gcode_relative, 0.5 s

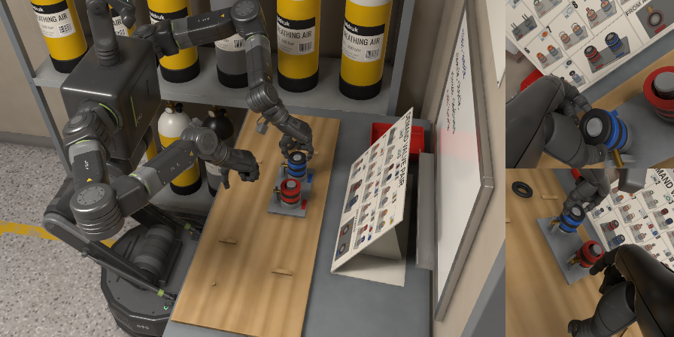R 419 -162 985, 0 0 -100, 83 56 0, 48, tips 15 4 124, 15 89 126, 6 44 74, -10 40 66, -22 39 59. L 545 14 932, 0 0 -100, -100 0 0, 32, tips 14 -14 125, 15 -77 126, 7 -44 73, -10 -41 64, -21 -39 59. Base. Camera 734 -1142 2049, -20 68 -70, 97 23 -5

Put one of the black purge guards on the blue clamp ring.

T1 G91 G1 X0.0 Y0.0 Z0.0 A0.0 B0.0 C0.0 S47.9
T2 G91 G1 X0.0 Y0.0 Z0.0 A0.0 B0.0 C0.0 S37.3
T2 M100 (thumb) 0.3 5.3 0.1
T2 M100 (index) -0.2 -6.1 0.0
